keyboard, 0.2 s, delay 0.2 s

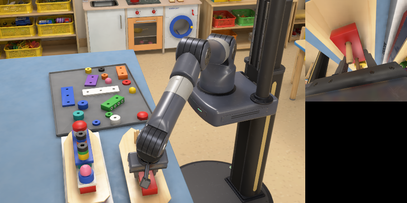R -24 799 908, -10 88 46, -98 0 -20, 45. Base. Camera 865, 0 51 86, 100 0 0

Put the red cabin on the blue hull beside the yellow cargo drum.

> z15
